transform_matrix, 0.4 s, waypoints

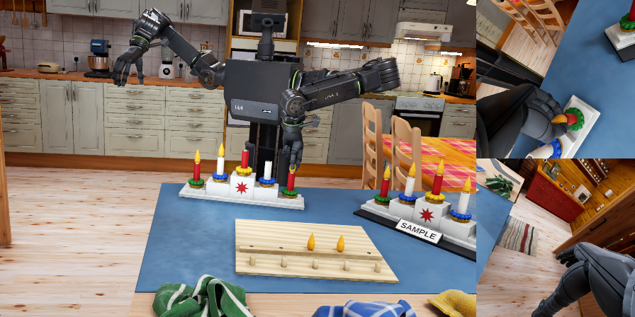R 494 -282 336, 0 0 -100, 100 0 0, 81, tips 13 -10 103, 18 89 104, 3 90 105, -11 90 102, -24 88 86. L 390 251 125, 37 1 -93, 93 3 37, 12, tips 16 -26 104, 20 -52 105, 5 -50 104, -8 -36 47, -18 -35 42. Base. Camera 1595 601 480, -88 -39 -26, -42 90 7
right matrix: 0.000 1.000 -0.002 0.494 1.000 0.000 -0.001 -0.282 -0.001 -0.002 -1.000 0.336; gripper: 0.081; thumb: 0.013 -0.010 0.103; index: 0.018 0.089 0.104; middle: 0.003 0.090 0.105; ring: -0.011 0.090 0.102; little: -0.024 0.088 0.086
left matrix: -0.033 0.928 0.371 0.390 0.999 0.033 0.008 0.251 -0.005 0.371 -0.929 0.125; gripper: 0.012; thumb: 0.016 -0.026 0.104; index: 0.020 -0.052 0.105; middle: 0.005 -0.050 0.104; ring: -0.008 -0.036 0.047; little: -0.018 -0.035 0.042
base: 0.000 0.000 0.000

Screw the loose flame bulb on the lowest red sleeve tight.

right matrix: 0.000 1.000 -0.001 0.494 1.000 0.000 0.000 -0.282 0.000 -0.001 -1.000 0.336
left matrix: 0.215 0.905 0.366 0.388 0.977 -0.198 -0.084 0.252 -0.003 0.376 -0.927 0.126; gripper: 0.000; thumb: 0.008 -0.041 0.098; index: 0.019 -0.046 0.103; middle: 0.005 -0.046 0.101; ring: -0.009 -0.037 0.046
